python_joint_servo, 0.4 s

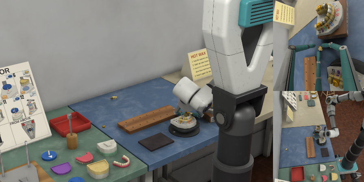R joints 50 37 -114 111 9 -104 -35, 462 -246 19, 50 -55 -67, -45 50 -74, 27, tips 0 -20 199, 17 10 199, -17 10 199. Torso joints 513. Base. Camera -753 878 869, 74 -52 -42, -58 -82 -1
arm.servo_j([0.877, 0.646, -1.988, 1.937, 0.163, -1.813, -0.603])
arm.gripper.move(0.027)
arm.move_thumb(0.000, -0.020, 0.199)
arm.move_index(0.017, 0.010, 0.199)
arm.move_middle(-0.017, 0.010, 0.199)
torso.move(0.513)
base.move(0.000, 0.000, 0.000)

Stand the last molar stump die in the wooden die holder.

arm.servo_j([0.868, 0.638, -1.988, 1.920, 0.162, -1.805, -0.597])
arm.move_index(0.017, 0.011, 0.200)
